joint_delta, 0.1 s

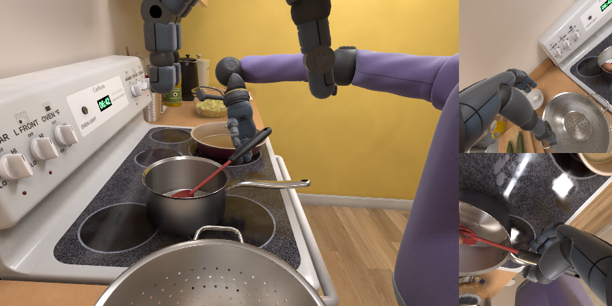R joints 95 64 -98 74 127 -96 110, 469 -376 126, -7 93 -35, -38 -35 -85, 35, tips 17 15 105, 26 65 106, 7 65 106. L joints 118 14 -80 91 77 -97 75, 495 15 347, 0 0 -100, -100 0 0, 83, tips 17 11 104, 26 -92 107, 7 -92 107. Torso joints 380. Camera 506 200 373, -2 -91 -41, -100 -1 7

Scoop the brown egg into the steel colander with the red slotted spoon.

R499501500502500501500490t500505500i500495500m500495500
